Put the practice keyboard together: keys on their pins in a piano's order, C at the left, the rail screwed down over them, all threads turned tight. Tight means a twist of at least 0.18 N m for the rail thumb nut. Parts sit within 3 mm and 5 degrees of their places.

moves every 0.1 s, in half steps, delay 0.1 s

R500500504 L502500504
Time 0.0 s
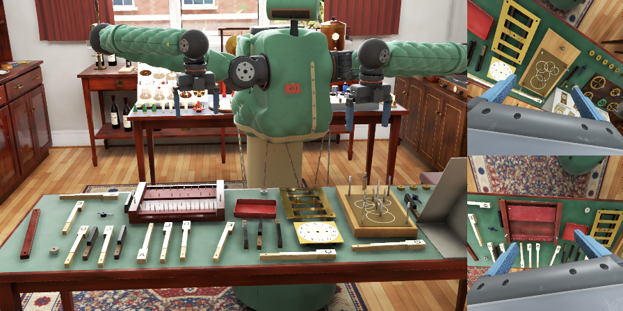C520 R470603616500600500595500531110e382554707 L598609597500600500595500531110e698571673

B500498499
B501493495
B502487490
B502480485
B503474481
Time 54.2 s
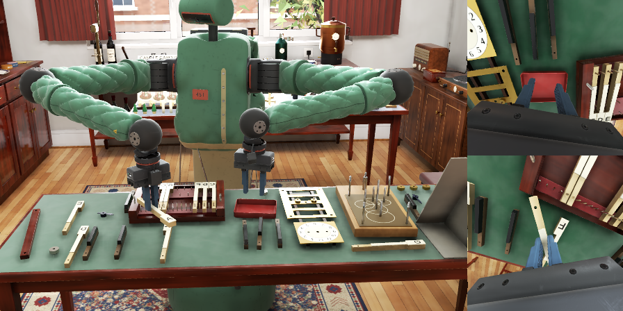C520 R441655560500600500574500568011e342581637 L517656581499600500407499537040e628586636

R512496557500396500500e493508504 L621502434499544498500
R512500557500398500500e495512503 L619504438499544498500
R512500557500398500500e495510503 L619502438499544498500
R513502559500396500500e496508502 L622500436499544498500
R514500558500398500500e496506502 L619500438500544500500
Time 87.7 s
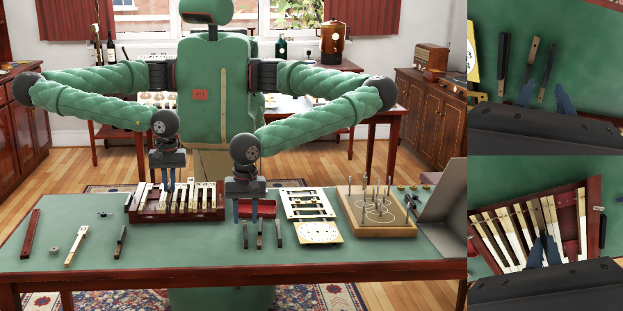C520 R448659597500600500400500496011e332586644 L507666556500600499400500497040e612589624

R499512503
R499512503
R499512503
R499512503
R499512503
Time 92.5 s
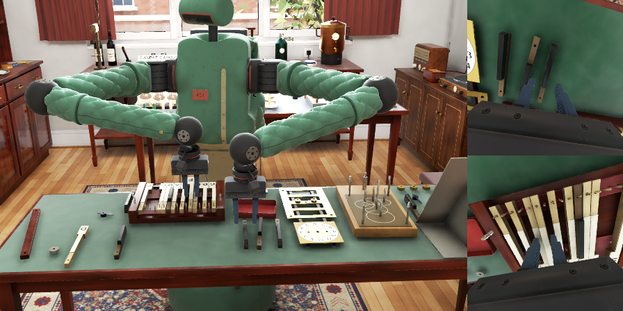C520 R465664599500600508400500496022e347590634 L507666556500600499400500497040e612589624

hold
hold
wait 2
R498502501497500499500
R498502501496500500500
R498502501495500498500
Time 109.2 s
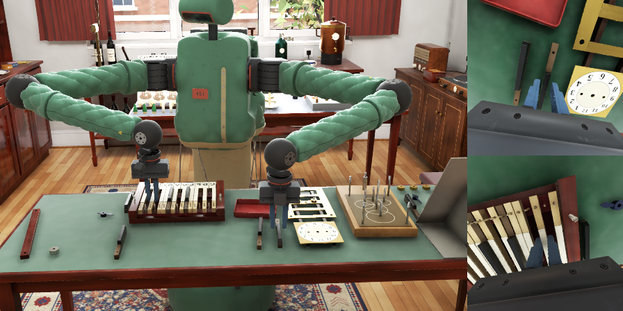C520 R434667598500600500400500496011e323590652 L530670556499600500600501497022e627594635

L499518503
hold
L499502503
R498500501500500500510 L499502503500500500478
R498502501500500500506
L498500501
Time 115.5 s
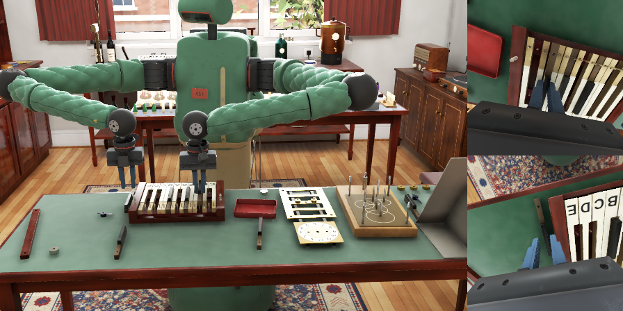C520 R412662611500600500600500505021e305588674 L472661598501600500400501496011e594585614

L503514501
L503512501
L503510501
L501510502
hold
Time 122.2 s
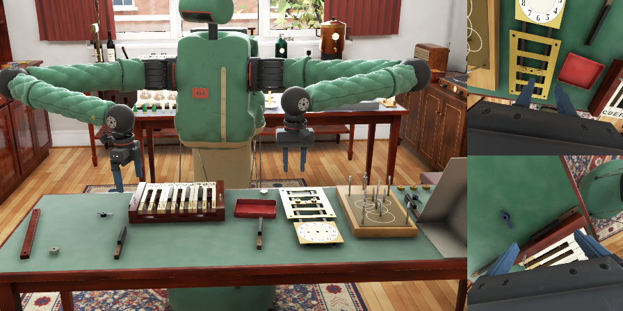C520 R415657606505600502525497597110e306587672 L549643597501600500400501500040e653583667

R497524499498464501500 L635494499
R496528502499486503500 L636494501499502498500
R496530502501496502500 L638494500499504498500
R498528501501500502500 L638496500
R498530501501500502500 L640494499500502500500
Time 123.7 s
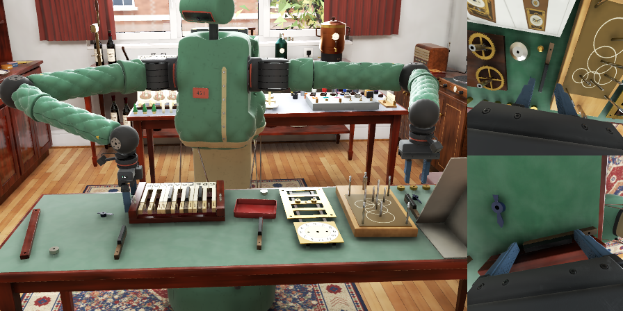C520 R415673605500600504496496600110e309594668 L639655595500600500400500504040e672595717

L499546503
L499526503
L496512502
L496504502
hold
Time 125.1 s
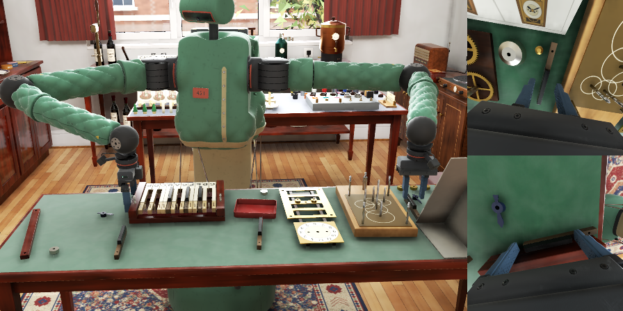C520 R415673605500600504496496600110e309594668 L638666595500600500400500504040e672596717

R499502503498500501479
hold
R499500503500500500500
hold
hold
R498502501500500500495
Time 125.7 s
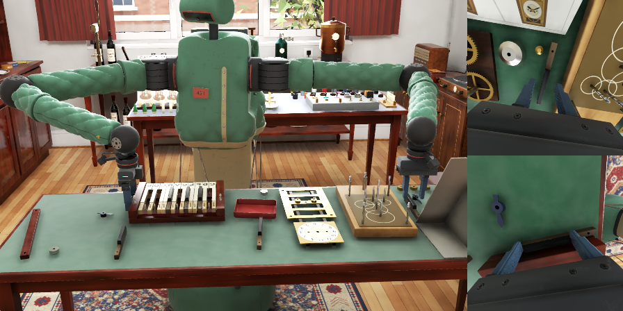C520 R415673605500600504496496600094e309594668 L638666595500600500400500504040e672596717

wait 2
R496500502
R492498502
R485498501
R476498501
R471500501
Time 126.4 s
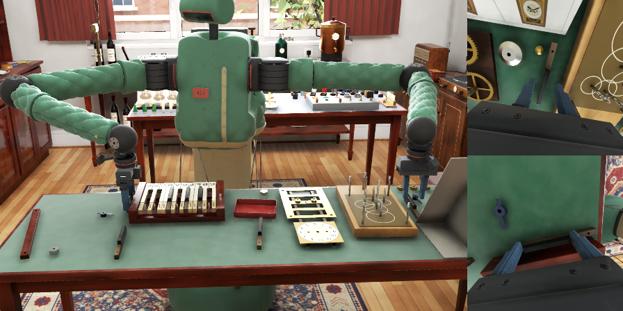C520 R413672605500600504496496600094e308594669 L638666595500600500400500504040e672596717

R471502501
R476504501
R482504500
R491504500
hold
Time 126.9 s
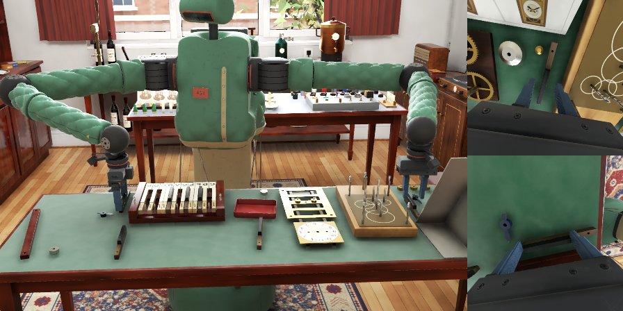C520 R407673605500600504496496600094e305594673 L638666595500600500400500504040e672596717

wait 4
R496500502
hold
hold
hold
R499502503500500500510
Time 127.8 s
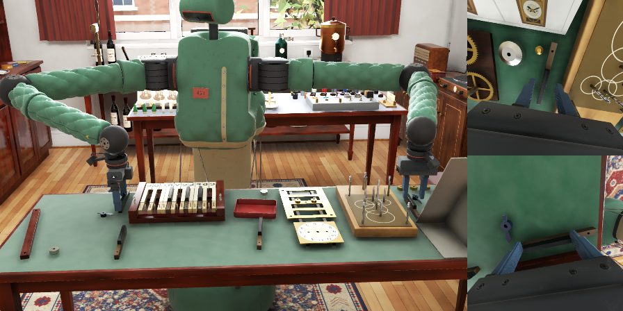C520 R407673605500600504496496600094e305594674 L638666595500600500400500504040e672596717

R499502503500500500509
hold
hold
R498496501
R498486501499500498500
R498472501497502499500
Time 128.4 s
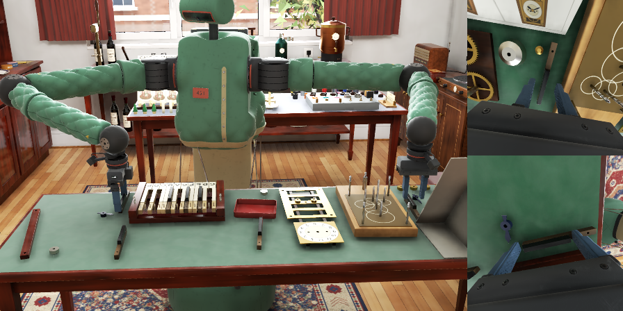C520 R407672605499600504496496600103e305594674 L638666595500600500400500504040e672596717

R499456503496506500500e502478499 L499498503
R500458504496526500460e502474499
R499472507498558501460
R499490512500580500460
R498498514500588500460
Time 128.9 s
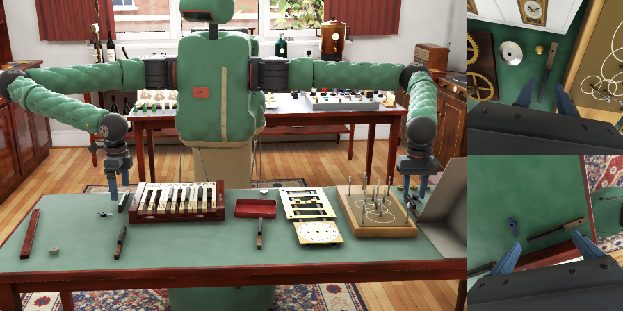C520 R407663606500600502518498598089e304590675 L639666595500600500400500504040e672595717

R498500514499588503465e503498496
R501500515499588503500e501494497
R501502515498588501500e501498497
R501504515500590500500e500504500 Le498498488
R500506513500584500500e503500496
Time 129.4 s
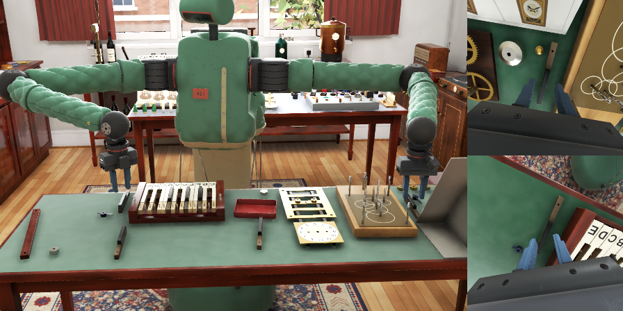C520 R407663609500600501584500554032e303591677 L639666595500600500400500504040e672596717

R498516513500570500500
R498512505497546499500
R500516504497520499500
R500512504
R498506501500500500500
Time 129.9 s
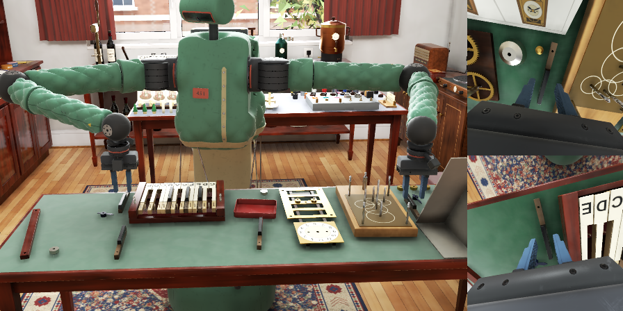C520 R407666611500600500600500504032e302592678 L638666595500600500400500504040e672596717

R498502501
hold
hold
R496510502500500500490
R496520500
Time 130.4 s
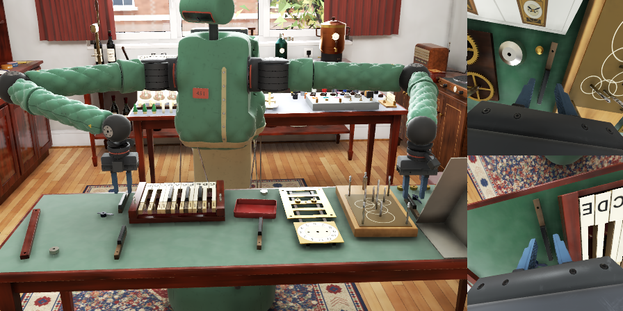C520 R408666611500600500600500504032e302592678 L639666595500600500400500504040e672596717

R497528499
R498532501
R499526503
R499518503
hold
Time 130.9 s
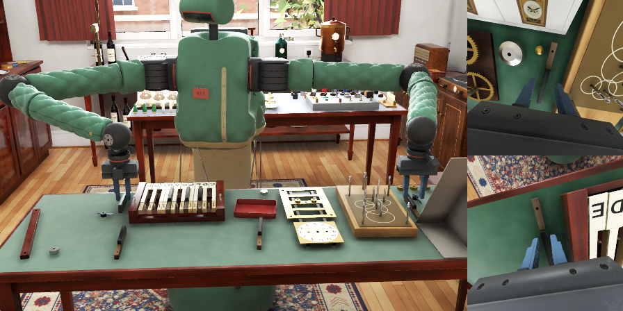C520 R407673611500600500600500504022e302595677 L638666595500600500400500504040e672596717

hold
R498502501500500500478
hold
hold
R497500504
hold
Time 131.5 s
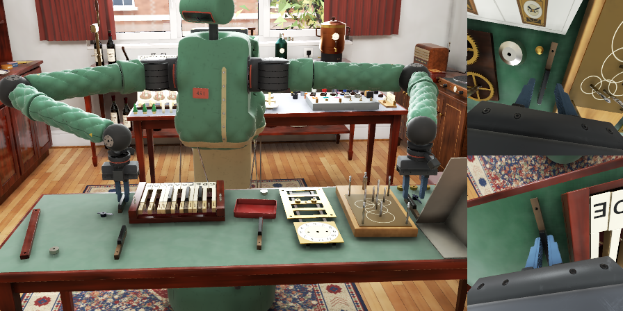C520 R407674611500600500600500504011e303596677 L639666595500600500400500504040e672596717

hold
hold
hold
R498484501
R498464501e503478496
R499444503
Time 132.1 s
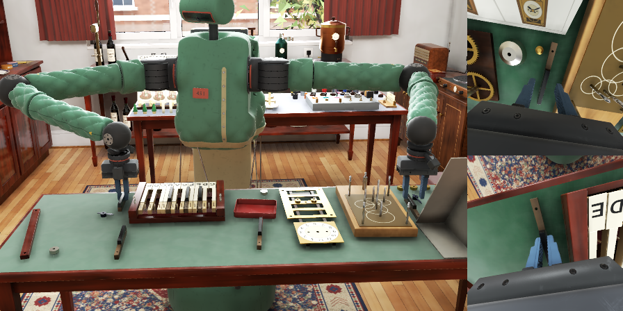C520 R407671611500600500600500504011e302595678 L638666595500600500400500504040e672596717

R499432503
R499438503
R501452502500498500500
R504464500500496500500
R509470495500488500500
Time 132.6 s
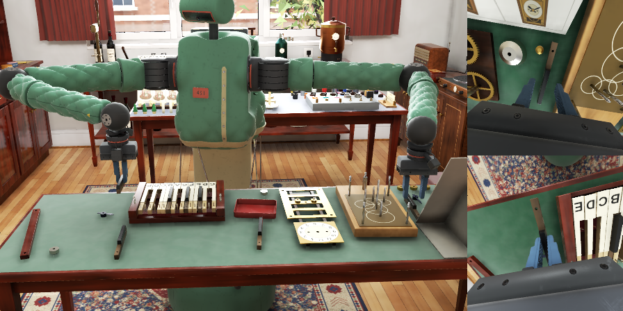C520 R408656611500600500600500505011e302589679 L639666595500600500400500504040e672596717

R514476493500464500500e512480480
R519478493499440498500
R523480492500420500500
R527486491500408500500e526494464
R528490490500402500500e526492464
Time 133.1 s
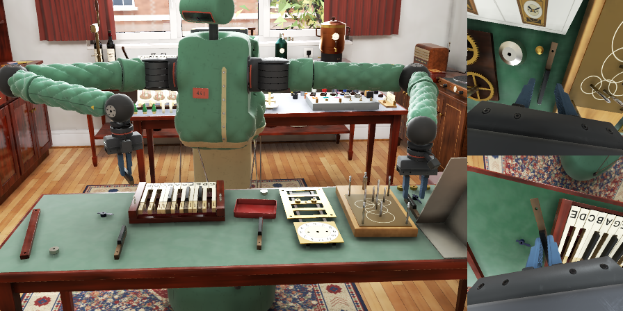C520 R413649608500600500585500553011e305586675 L639666595500600500400500504040e672596717

R530492489499398498500e525494466
R528496490499398498500e527498466
R528498488498402501500e525498466
R528498488498398501500e530502462
R528504490500398500500e527504466
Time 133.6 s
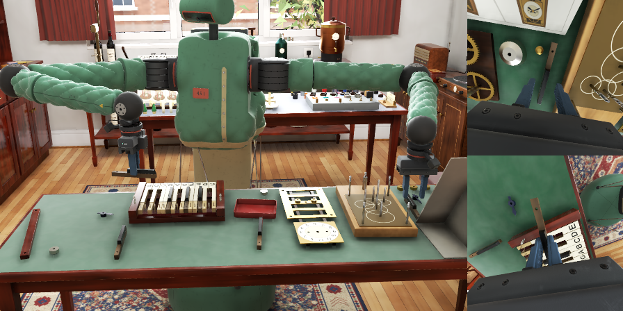C520 R421647605500600500508500600011e310584667 L638666595500600500400500504040e672596717

R530502489499400498500e526498468
R528504490499400498500e530506466
R529500487498398501500e528502467
R528506490498398501500e532506465
R528510490500400500500e531506468
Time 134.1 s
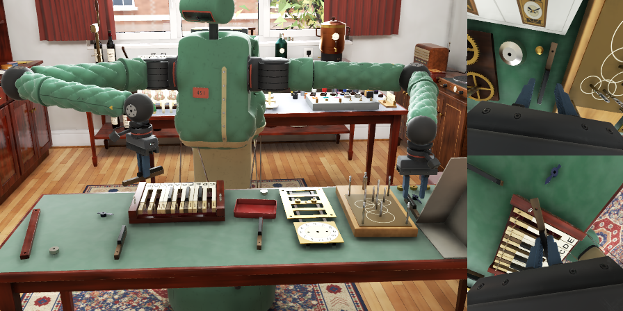C520 R429648601500600500424500565011e316585659 L638666595500600500400500504040e672595717

R528506488499406498500e529502469 Le498496488
R525514491499418498500
R520512492497440499500
R513520495500468500500
R512520496500486500500
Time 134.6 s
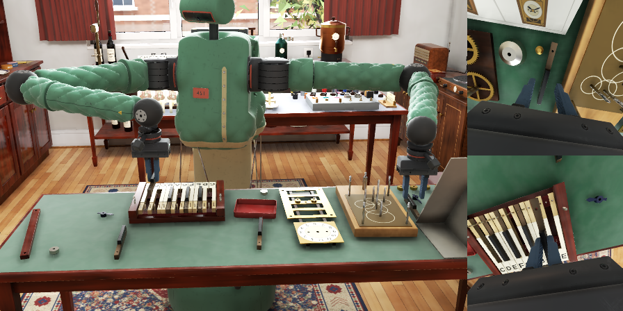C520 R436651598500600500400500499011e322587653 L638666595500600500400500504040e672596717

R506526499
R503530501
R499526503
R498520501
R496512502
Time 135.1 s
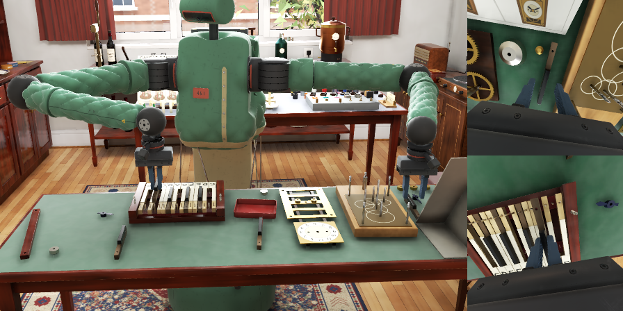C520 R438658597500600500400500496011e324591651 L638666595500600500400500504040e672596717

hold
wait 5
R499502503
R499504503
R499508503
R498510501e511498490
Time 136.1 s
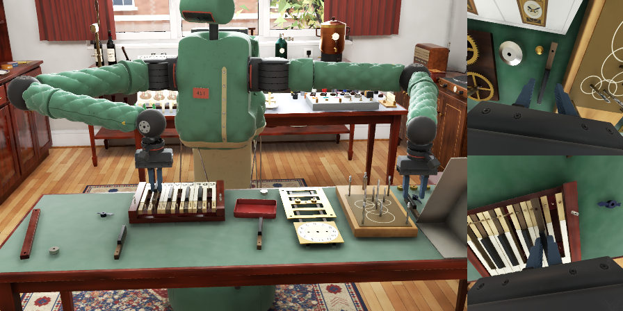C520 R438659597500600500400500496011e324592651 L639666595500600500400500504040e672596717

R498512501 Le498498488
R499512503500500500500e510502493
R499516503 Le498512488
R500506500e507502492
R498510501e508508494 Le497486486
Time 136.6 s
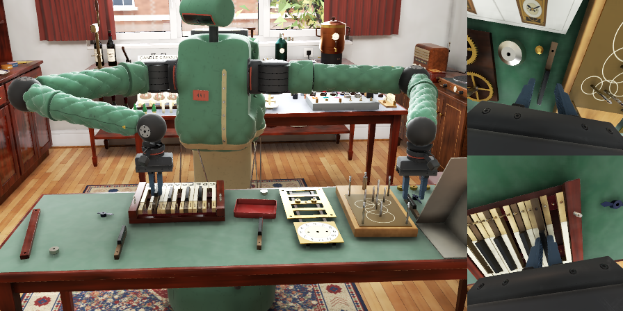C520 R438662597500600500400500496011e324592651 L639666595500600500400500504040e672597717

R497518504
R498514501 L498502501500502500500
R500508500
R499508503
hold
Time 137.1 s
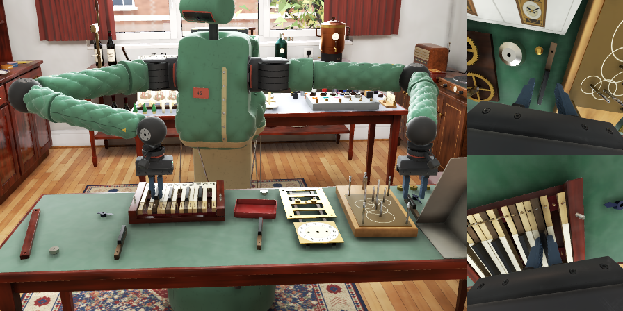C520 R438665597500600500400500496011e324594651 L639666595500600500400500505040e672596717

hold
L498508501500500500482
L499518498
L500526500
L498530501
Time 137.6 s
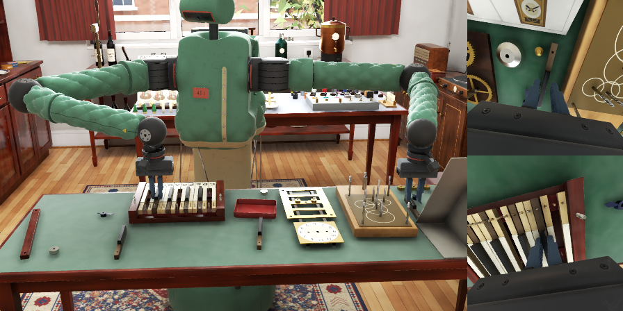C520 R438665597500600500400500496011e324594651 L639669595500600500400500505022e672596716

L498524501
L498516501
hold
hold
R498502501500500500510 L499498503500500500478
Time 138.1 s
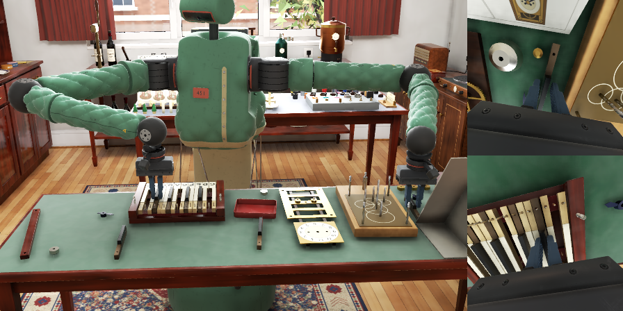C520 R438665597500600500400500496011e324594651 L639673595500600500400500505022e672596715

R498502501500500500506
hold
hold
hold
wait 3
R497488504 L498482501
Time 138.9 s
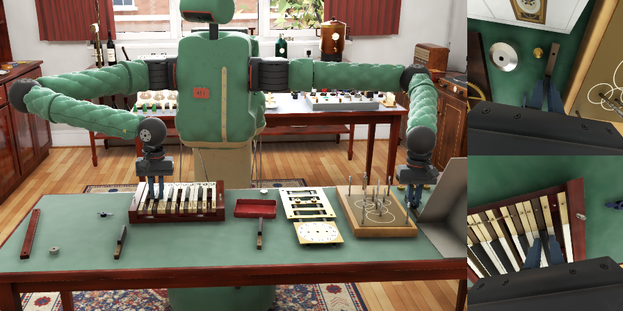C520 R438665597500600500400500496017e324594651 L639673595500600500400500505011e672596715

R498476501500500500523 L498460501
R495470491 L497426504
R491474478 L497400504
R482480457 L495392503
R476486436e516492487 L488402502
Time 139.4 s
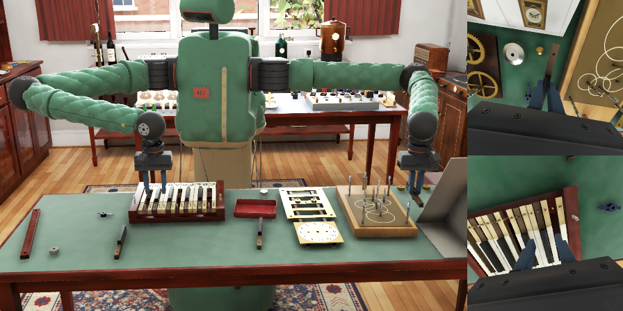C520 R437659595500600500400500496040e324591651 L639659595500600500400500505011e672595717

R469492410500498500500e522492482 L472420503e496494479
R464494392e529500474 L454434502500498500500
R458496382e533500472 L427446502e494480463
R455508384e536508470 L403468505
R461512392497498499500e540508468 L385480504500498500500
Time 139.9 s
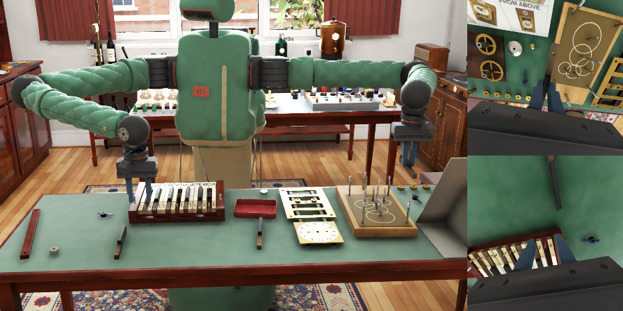C520 R428657569500600501400500495040e329590647 L629638595500600500400500504011e672592714

R469512406 L369486503
R475524430498498501500 L361494505e480486423
R480532449 L359496506501498502500e476480415
R488536472 L361498505
R494532489 L358500504500498500500
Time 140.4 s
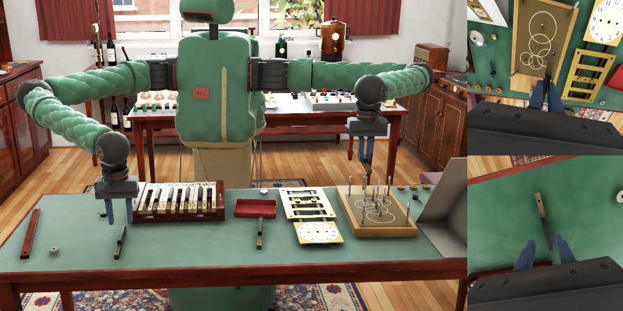C520 R420662547500600501400500494040e336593641 L594635596500600500400500503011e668591699

R497520499 L355500504500498500500
L360498503498496501500
L361500505e445484391
L362500504501498502500e436482387
L361502503501498502500e429482386
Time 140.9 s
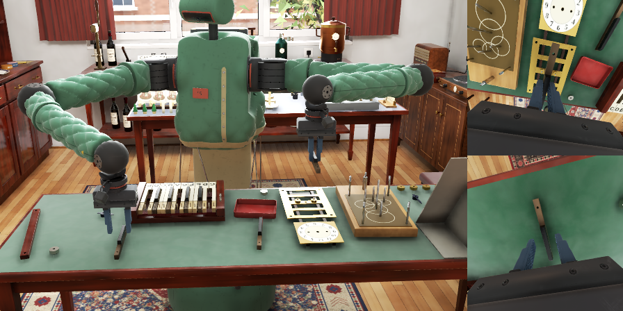C520 R420666545500600500400500494040e337595640 L557635597500600499400500500011e657588673

L358508504
L361512505500498500500
L362516504
L364522503498498501500e403498397
L364526503498496501500e394500400
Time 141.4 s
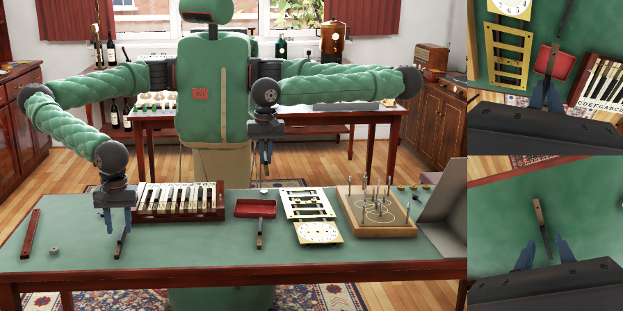C520 R420666545500600500400500494040e337595640 L519637598500600500400500498011e636585644

L373530503e397504412
L380534504e395510420
L398536504
L423538504498498501500
R501498502 L448542505
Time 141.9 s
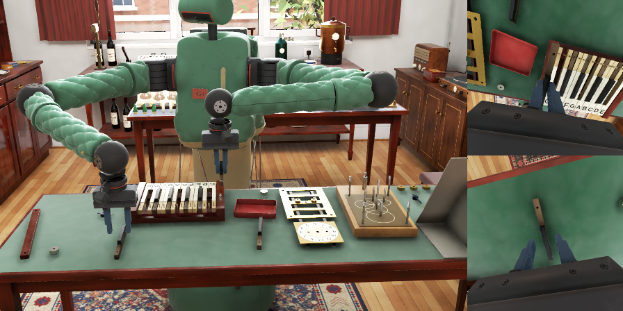C520 R419666545500600500400500494040e337595640 L487645598501600500400501497011e610586623

L470544502
L488544502
L496540502
L501528502
L501514502
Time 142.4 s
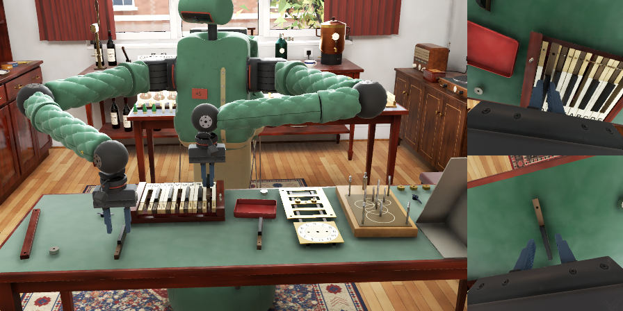C520 R419666545500600500400500494040e337595640 L478657599500600499400500496011e602592618

hold
hold
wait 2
L503502501
R503500501
hold
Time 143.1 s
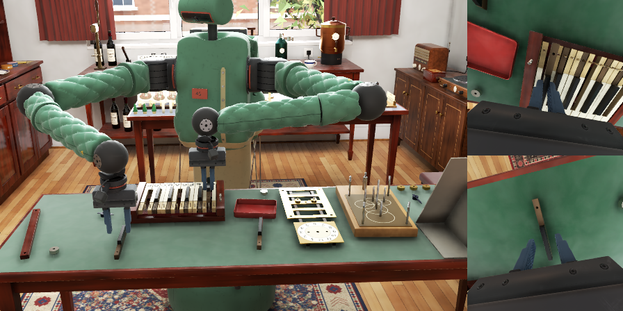C520 R419666545500600500400500494040e337595640 L479658598500600499400500496011e602593618

hold
L501500502
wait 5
L502502504
L502504504502500499500
L502508504
L499510503
